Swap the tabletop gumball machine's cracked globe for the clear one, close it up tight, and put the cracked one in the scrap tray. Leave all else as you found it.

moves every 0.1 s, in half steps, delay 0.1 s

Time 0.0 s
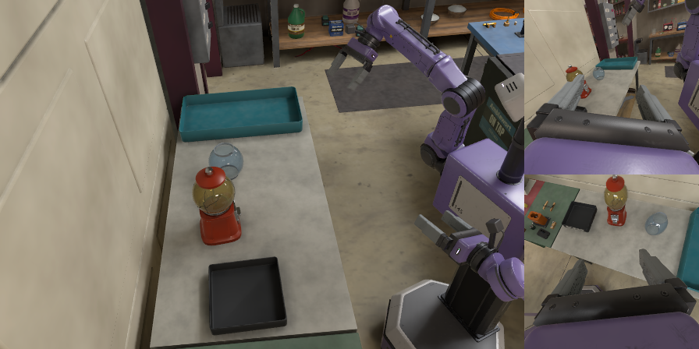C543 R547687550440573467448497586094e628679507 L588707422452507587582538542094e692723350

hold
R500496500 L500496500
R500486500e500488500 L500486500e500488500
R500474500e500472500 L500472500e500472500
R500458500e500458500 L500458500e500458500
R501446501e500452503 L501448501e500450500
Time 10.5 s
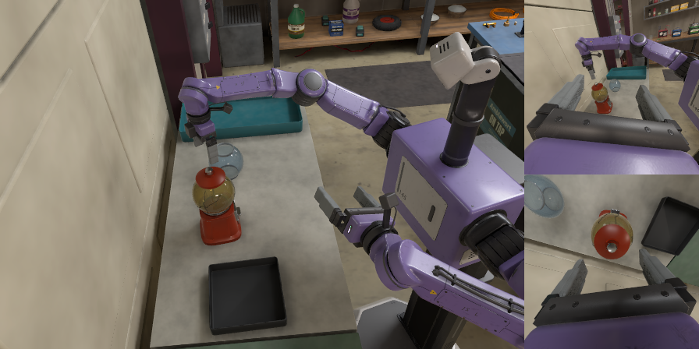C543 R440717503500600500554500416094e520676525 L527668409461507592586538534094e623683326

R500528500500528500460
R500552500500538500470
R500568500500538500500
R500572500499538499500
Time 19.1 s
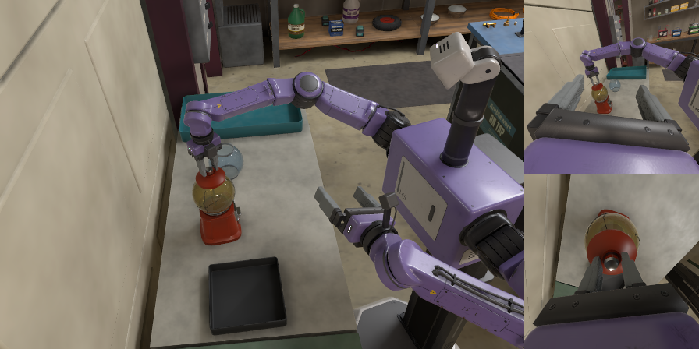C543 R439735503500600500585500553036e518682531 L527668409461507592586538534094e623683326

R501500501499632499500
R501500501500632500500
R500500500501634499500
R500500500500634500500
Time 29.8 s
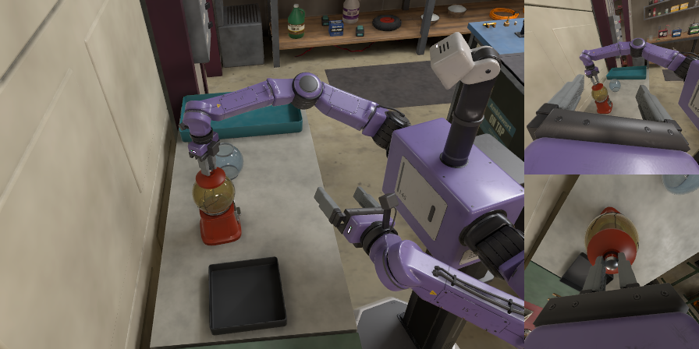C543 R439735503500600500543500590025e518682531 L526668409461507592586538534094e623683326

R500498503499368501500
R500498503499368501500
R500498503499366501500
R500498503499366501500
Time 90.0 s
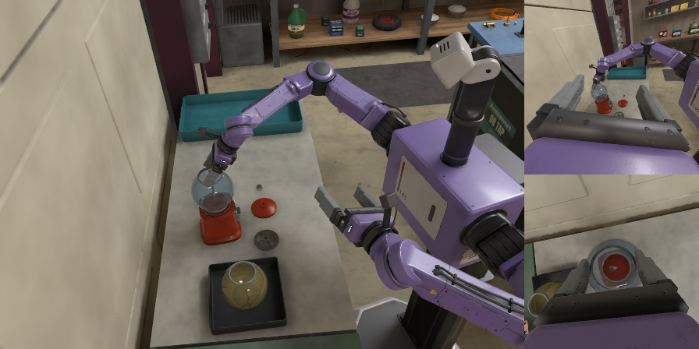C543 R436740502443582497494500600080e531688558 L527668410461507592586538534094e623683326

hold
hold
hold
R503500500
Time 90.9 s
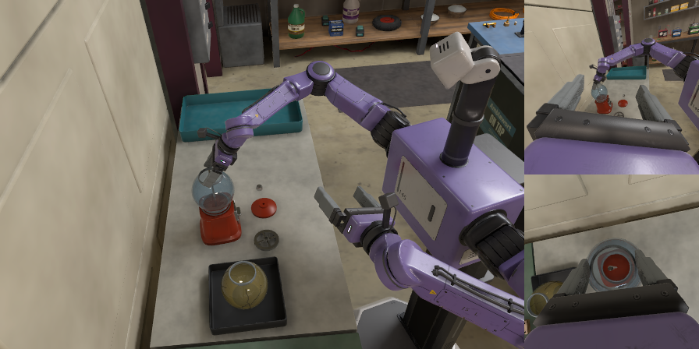C543 R436741503443582497494500600080e531689558 L526668409461507592586538534094e623683326

R501512499
R501506499
hold
hold
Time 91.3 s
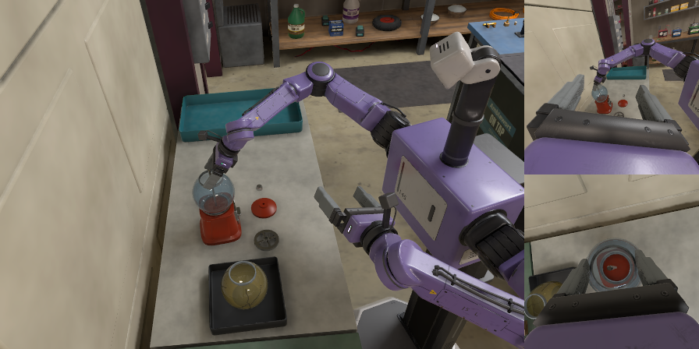C543 R436743503443582497494500600080e531689558 L526668409461507592586538534094e623683326

hold
R500502500500500500514
hold
hold
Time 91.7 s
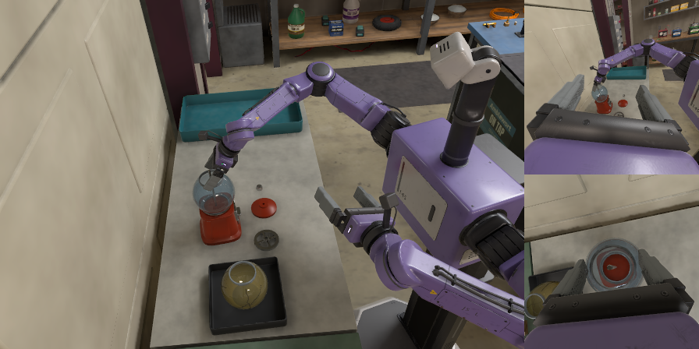C543 R437743503443582497494500600094e531689558 L527668409461507592586538534094e623683326

hold
R500496500
R500480500500498500500
R500458500499496499500
R507428496500496497500
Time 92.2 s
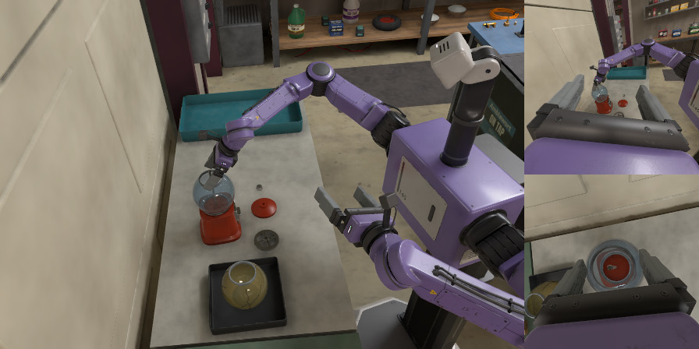C543 R436741503443582497494500600094e531689558 L526668409461507592586538534094e623683326

R521414493500496497500
R554428480501494499500
R586466466500494497460
R601514459500494497460
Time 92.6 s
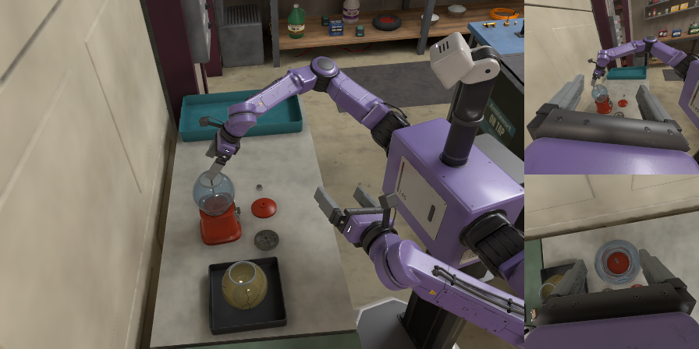C543 R442728500445583495490500600093e534685559 L526668409461507592586538534094e623683326

R600550461500496497466
R589580466500496497500
R579596468500494497500
R569606472500494497500
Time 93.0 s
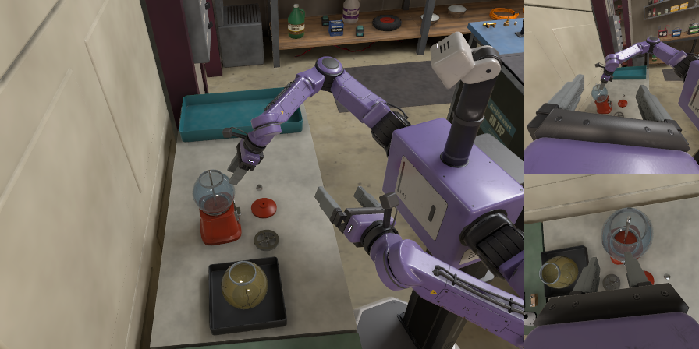C543 R460737493446584493487500599046e538688565 L527668409461507592586538534094e623683326

R563608475500494497500
R556612480501494496500e493532504
R549614481
R542618483500494497500
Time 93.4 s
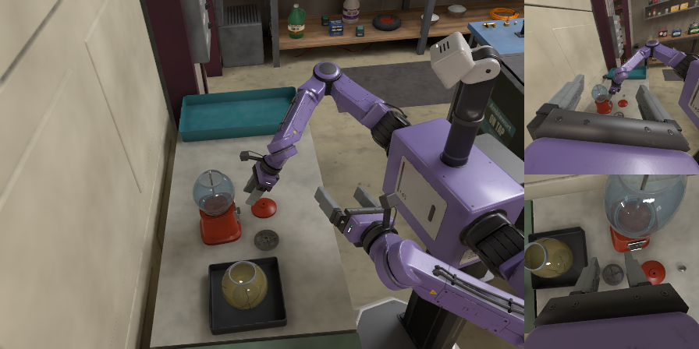C543 R471757489447585492484499599046e538694567 L527668409461507592586538534094e623683326

R537620485500494497500
R531620488500494497500
R525618491500494497500
R518604493
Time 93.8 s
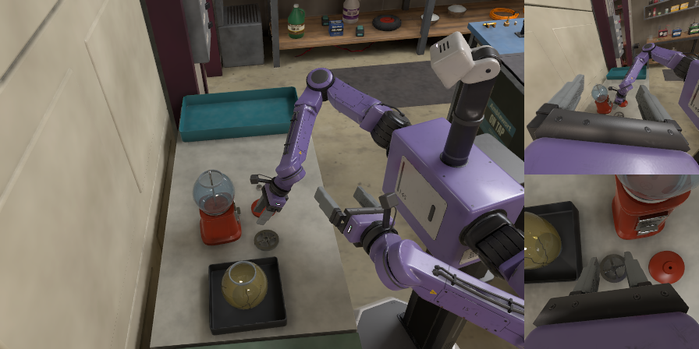C543 R477779486449585490481499598046e534698564 L527668409461507592586538534094e623683326

R513588496500494497500
R507564499500494497500
R504544499500494497500
R501524499
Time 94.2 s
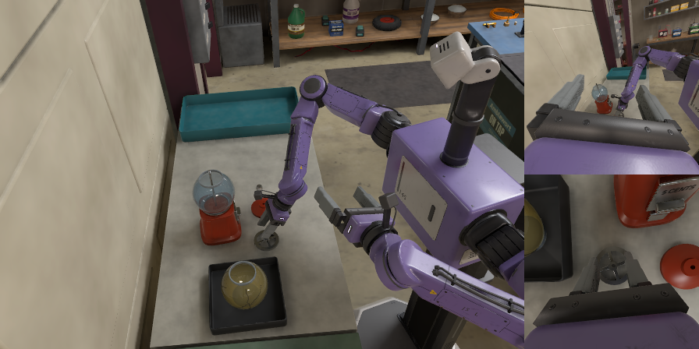C543 R479794486451586489477500597046e529702559 L526668409461507592586538534094e623683326

hold
hold
hold
R499508501
R499518501
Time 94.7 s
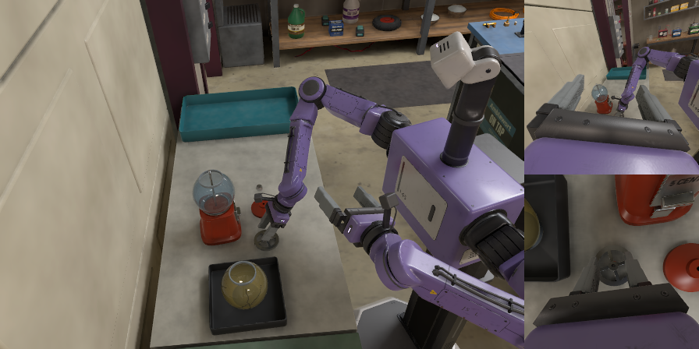C543 R479796485451587488476500597046e528703559 L527668409461507592586538534094e623683326

R499528501
R500530500
R500528500
R500520500
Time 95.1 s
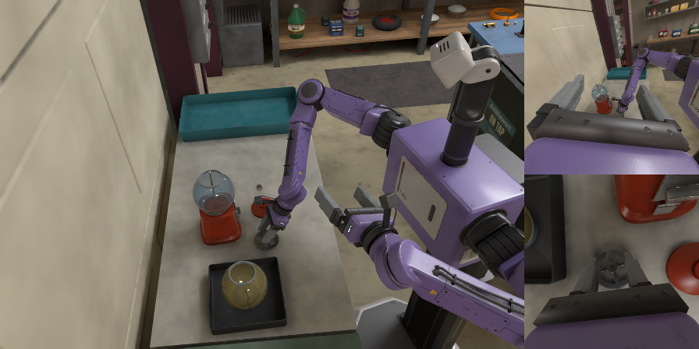C543 R479801486451587488476500597046e527704557 L527668409461507592586538534094e623683326

hold
hold
hold
R500500500499500501460
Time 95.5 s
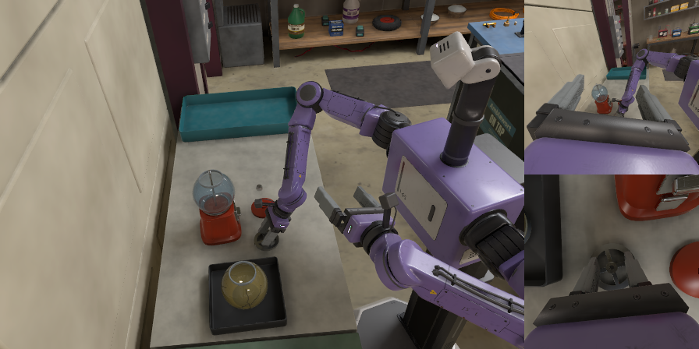C543 R479803486451587488476500597046e526705556 L527668409461507592586538534094e623683326

R500500500499500501460
R500500500500500500460
R501500501500500500481
R500498500
R501492499
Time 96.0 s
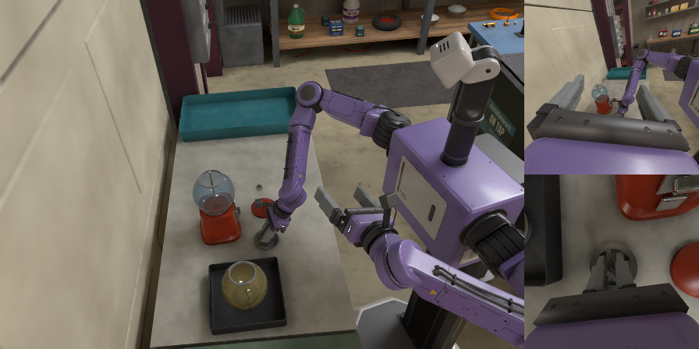C543 R479803486451586488476500597019e526705556 L527668409461507592586538534094e623683326

R501482499
R500464500
R499450501
R500448500
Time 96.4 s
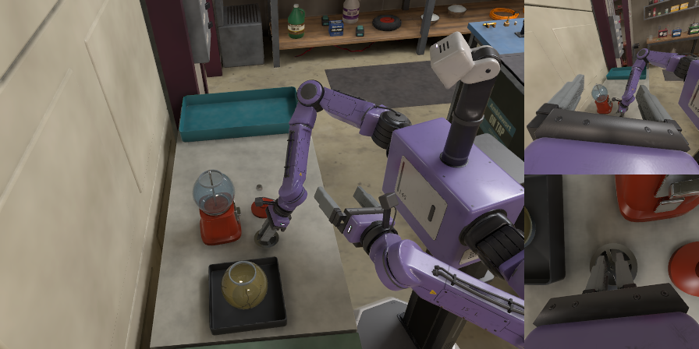C543 R479800486451586488476500597019e527704558 L526668409461507592586538534094e623683326

R500456500
R501472499
R500488500
hold
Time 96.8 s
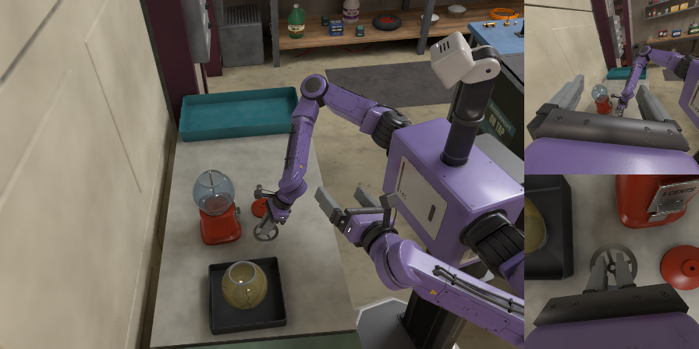C543 R479792486451586488476500597019e530702560 L527668410461507592586538534094e623683326

hold
hold
R500480500500504500500
R499456501500508500500
R496422501500512500500
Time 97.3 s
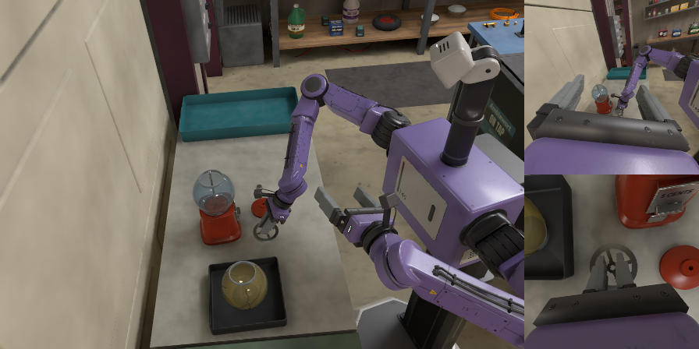C543 R479791486451586488477500597019e530701561 L527668410461507592586538534094e623683326

R494398503500512500500
R490380504501512499500
R485376507501512499500
R479374510501514499500
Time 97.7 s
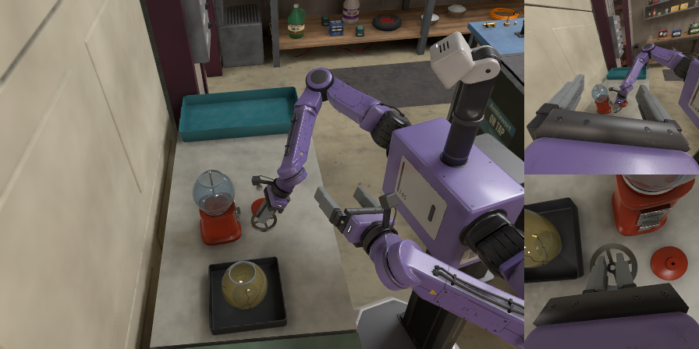C543 R478775486450586491484500599019e534697564 L527668409461507592586538534094e623683326

R472376512500514500500
R463378515500512500500
R456382516500512500500
R446386520500512500500
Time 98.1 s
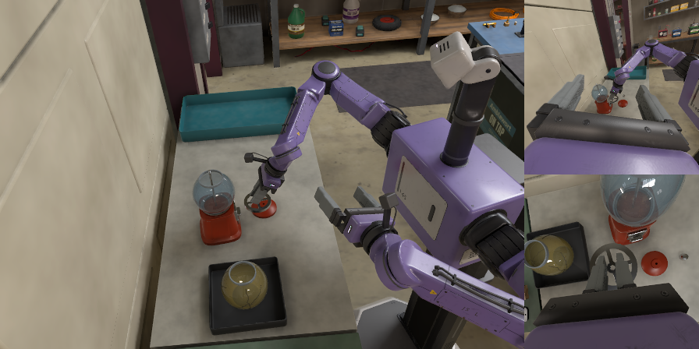C543 R473752488450586496492500600019e537691565 L527668409461507592586538534094e623683326

R437394525501514501500
R421406529501512501500
R410422535501512501500
R399444538500512500500
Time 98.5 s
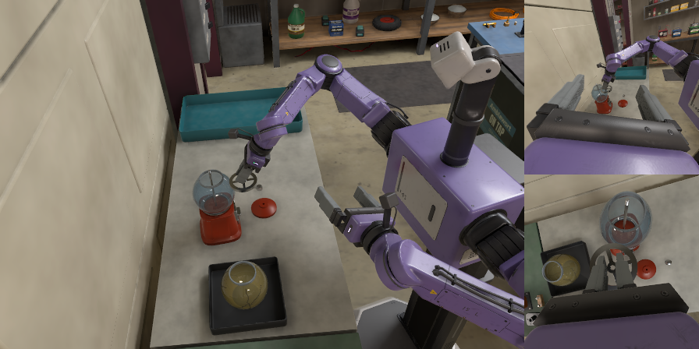C543 R462733493450586500500500600019e537684562 L527668410461507592586538534094e623683326

R394466542500514500500
R401492538500514500500
R418512532500512503500
R445526522500512503500
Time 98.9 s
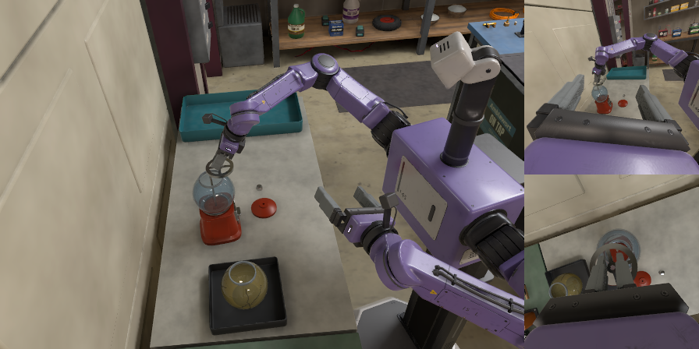C543 R444725500451587504508500600019e532680555 L527668409461507592586538534094e623683326

R470528513500512503500
R489520506
hold
R501502501
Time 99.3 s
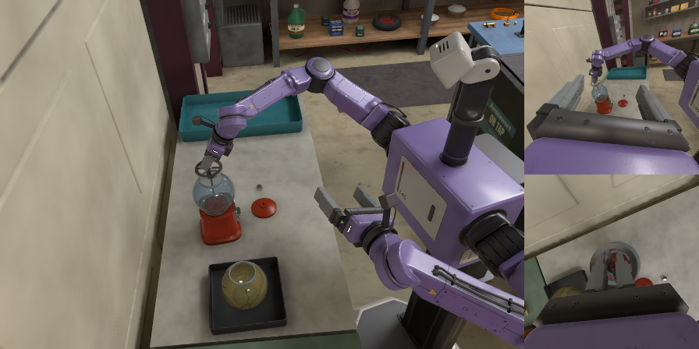C543 R436729503450586507515500599019e529681552 L526668410461507592586538534094e623683326

hold
hold
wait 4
R501502501
R501506501
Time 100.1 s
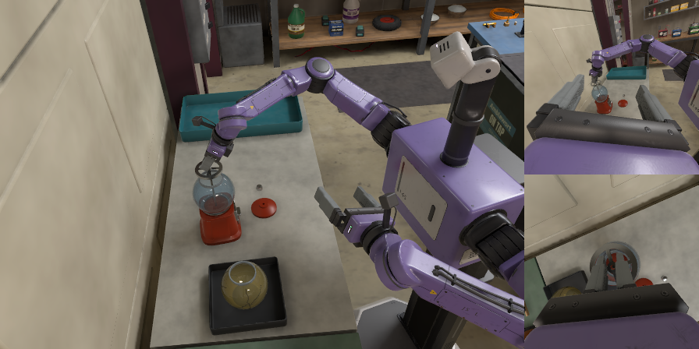C543 R436730503450586507515500599019e529682552 L527668409461507592586538534094e623683326

R501510501
R500516500
R500522500
R500530500
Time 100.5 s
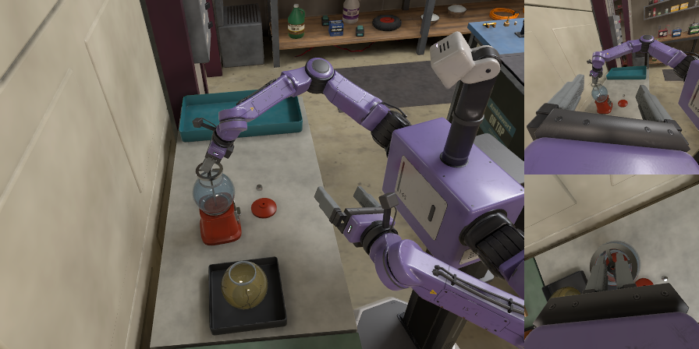C543 R437732503450586507515500599019e529682552 L527668410461507592586538534094e623683326

R500534500
R500532500
R500524500500498500500
R501512499500484500500
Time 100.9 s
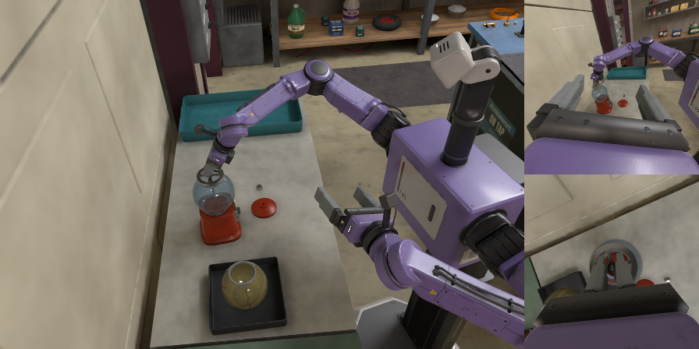C543 R436738503450586507515500599019e528684553 L526668409461507592586538534094e623683326

R501506499500470500500
R500504497500460500500
R500504497500456500500
R500506497500456500500
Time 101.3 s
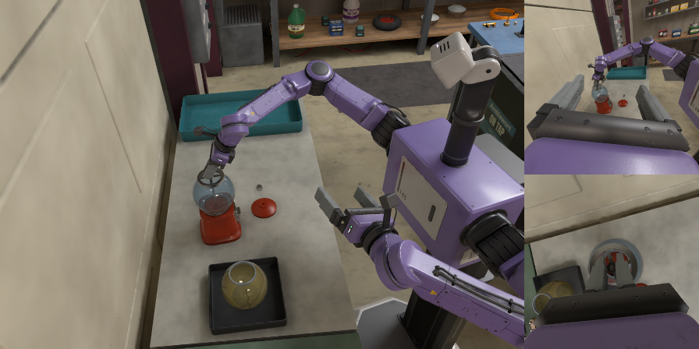C543 R437739502450586498497500600019e529686555 L527668409461507592586538534094e623683326

R501508496500458500500
R501506496499472501500
R501502499
R500500500500496500500
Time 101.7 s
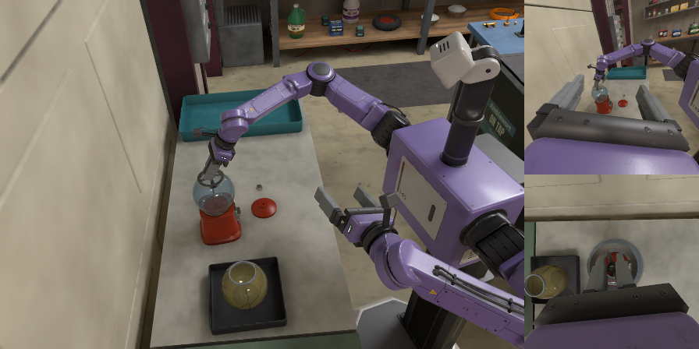C543 R437740502451586487474500597019e531689559 L527668409461507592586538534094e623683326

hold
hold
R500500500500500500518
hold
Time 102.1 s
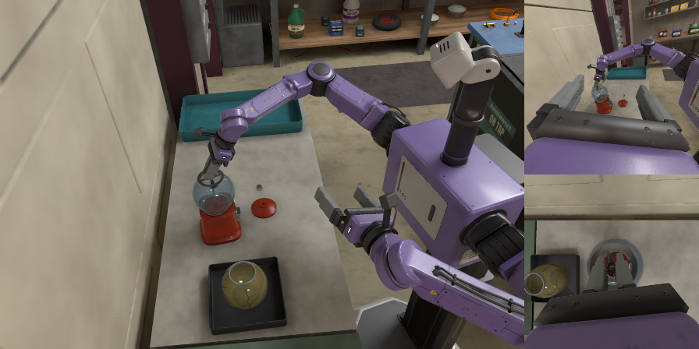C543 R437740502451586486473500596024e531689559 L527668409461507592586538534094e623683326

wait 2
R500496500
R500480500500504500500
R504456501500510500500
R521430512500512500500
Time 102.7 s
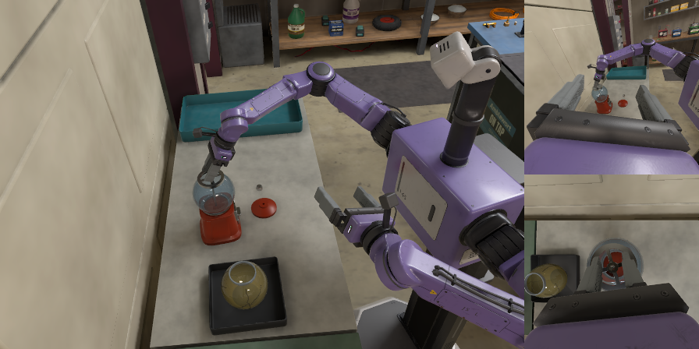C543 R437739502451586487474500597037e531689559 L527668409461507592586538534094e623683326

R544420524501512499500
R570448540501512499500
R588492550500514500523
R591548553499514499500
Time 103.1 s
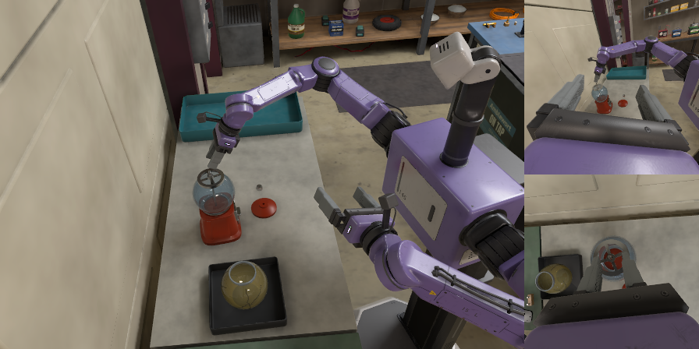C543 R443727505450586491481499598037e536686562 L526668409461507592586538534094e623683326

R584584549499514499500
R571608542500512497500
R564616535501512499500
R560620530501512499500
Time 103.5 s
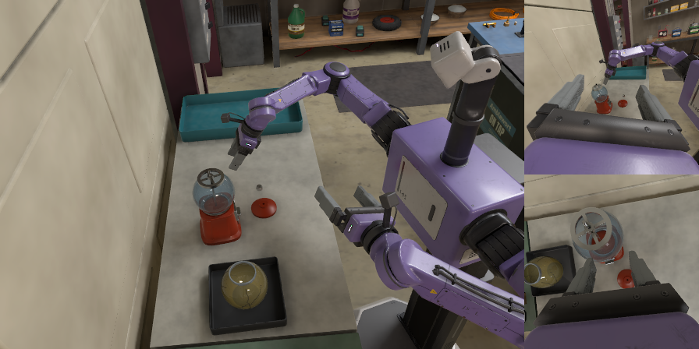C543 R458738514449586494490500599060e547700574 L527668410461507592586538534094e623683326

R557620530501514499500
R553622529501514499500
R548624528500512500500
R543626525500512500500
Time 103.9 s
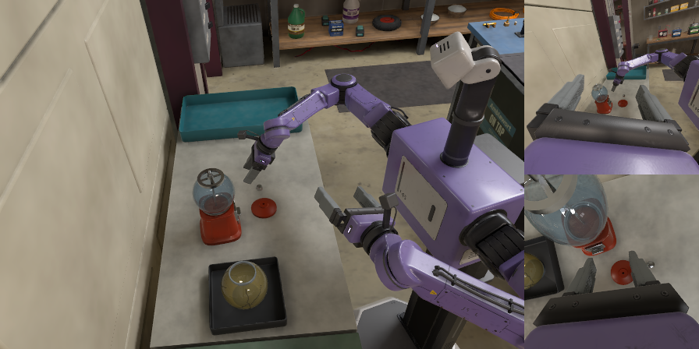C543 R468760520449586499498500600060e557714579 L527668409461507592586538534094e623683326

R537622522500512500500e526520505
R528612517500514500500
R520596511500512500500
R513572507500512500500
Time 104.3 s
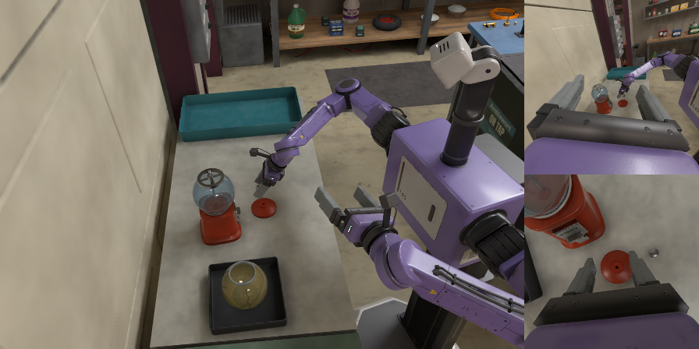C543 R475782524449586503506500600060e562719580 L527668410461507592586538534094e623683326

R507550504500512500500
R503526503
hold
hold
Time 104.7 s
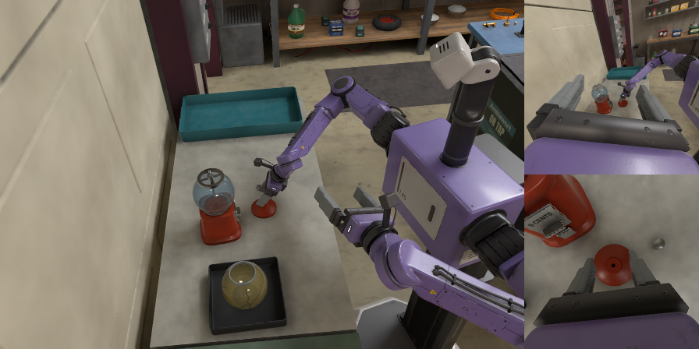C543 R477793525450586507513500599060e558716579 L526668410461507592586538534094e623683326

hold
R500508500
R500518500
R500530500
R499532499
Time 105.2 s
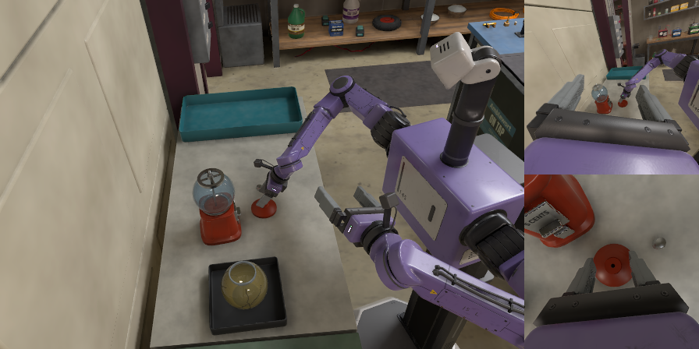C543 R477795525450586507513500599060e557715579 L527668410461507592586538534094e623683326

R501528499500500497500
R501520499
hold
R500504500
